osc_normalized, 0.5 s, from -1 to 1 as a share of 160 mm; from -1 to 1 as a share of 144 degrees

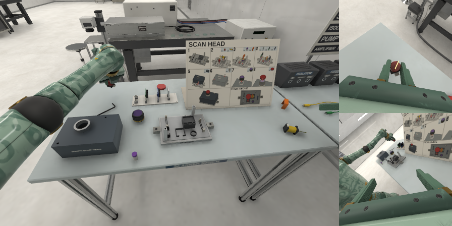R 491 -445 183, 22 93 -30, 87 -32 -36, 110. L 760 339 92, 48 43 -76, 65 -76 -1, 25. Base. Camera 172 5 459, 72 5 -69, 7 -100 0

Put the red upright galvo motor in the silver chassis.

[0.000, 0.000, 0.000, 0.000, 0.000, 0.000, -1.00, -0.008, -0.012, 0.017, 0.000, -0.001, -0.002, 0.72, 0.000, 0.000, 0.000]
